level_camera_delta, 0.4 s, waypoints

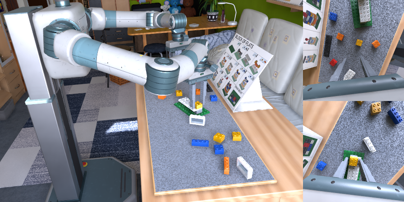R 175 566 1027, -1 100 0, -88 0 -47, 43. L 116 506 1298, 0 100 0, -89 0 -46, 52. Base. Camera 630, -3 47 88, 100 6 0

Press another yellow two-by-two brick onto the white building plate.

R507464439499512500500 L494532449500535500500 B500500500
